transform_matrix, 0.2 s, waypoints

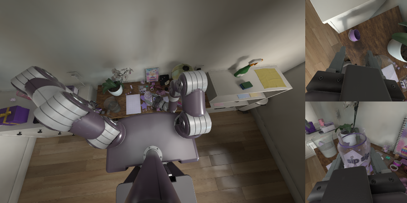R 363 -10 935, 62 77 -15, 79 -62 3, 66. L 300 432 963, 29 29 -91, 81 -58 7, 53. Camera -1 -6 1735, 37 -4 -93, -11 -99 0
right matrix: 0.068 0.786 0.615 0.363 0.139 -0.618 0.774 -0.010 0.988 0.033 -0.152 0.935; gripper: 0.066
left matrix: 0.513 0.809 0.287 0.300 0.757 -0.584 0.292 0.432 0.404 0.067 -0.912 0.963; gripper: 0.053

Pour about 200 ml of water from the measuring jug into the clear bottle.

right matrix: 0.068 0.785 0.615 0.359 0.139 -0.618 0.774 -0.012 0.988 0.033 -0.152 0.935; gripper: 0.056
left matrix: 0.163 0.976 0.146 0.293 0.969 -0.186 0.164 0.413 0.187 0.114 -0.976 0.966
